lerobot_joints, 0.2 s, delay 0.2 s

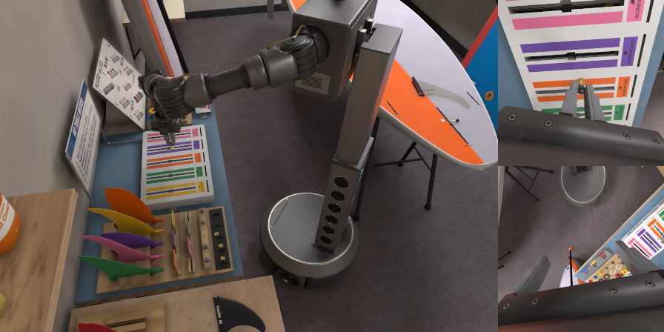R joints 139 18 -89 135 -63 43 -142, 302 -96 507, 0 0 -100, 0 100 0, 110. L joints 73 42 -94 78 -73 -9 -123, 543 366 99, -1 0 -100, -93 -37 1, 13. Torso joints 925. Base. Camera -260 1163 1105, 33 -60 -73, -88 -47 -1
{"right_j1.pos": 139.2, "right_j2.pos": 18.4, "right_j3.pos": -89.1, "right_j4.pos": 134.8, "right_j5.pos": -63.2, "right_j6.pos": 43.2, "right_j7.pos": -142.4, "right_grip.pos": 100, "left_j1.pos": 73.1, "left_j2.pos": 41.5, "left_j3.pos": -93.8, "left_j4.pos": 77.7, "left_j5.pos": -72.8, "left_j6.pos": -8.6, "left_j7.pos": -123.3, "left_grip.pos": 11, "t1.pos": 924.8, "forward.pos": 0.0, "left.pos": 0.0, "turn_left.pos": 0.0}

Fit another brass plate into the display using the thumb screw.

{"right_j1.pos": 139.2, "right_j2.pos": 18.2, "right_j3.pos": -89.0, "right_j4.pos": 134.7, "right_j5.pos": -63.1, "right_j6.pos": 43.2, "right_j7.pos": -142.2, "right_grip.pos": 100, "left_j1.pos": 72.0, "left_j2.pos": 32.9, "left_j3.pos": -95.4, "left_j4.pos": 63.0, "left_j5.pos": -69.6, "left_j6.pos": -6.4, "left_j7.pos": -127.9, "left_grip.pos": 0, "t1.pos": 924.8, "forward.pos": 0.1, "left.pos": 0.0, "turn_left.pos": 0.0}
